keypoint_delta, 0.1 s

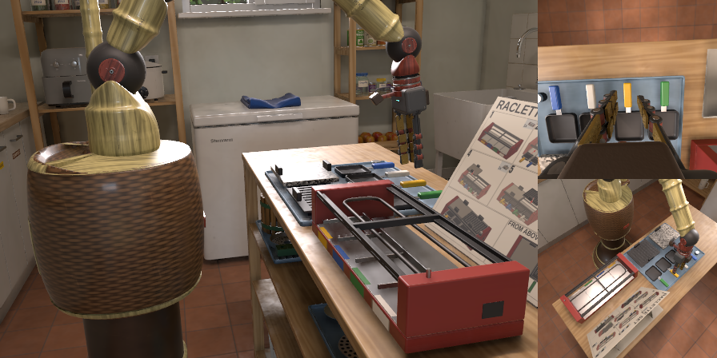R 350 315 1237, 13 99 3, 19 1 -98, 40. Camera 408, -1 28 96, 100 4 0

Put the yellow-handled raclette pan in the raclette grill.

R507534502500501501501501501
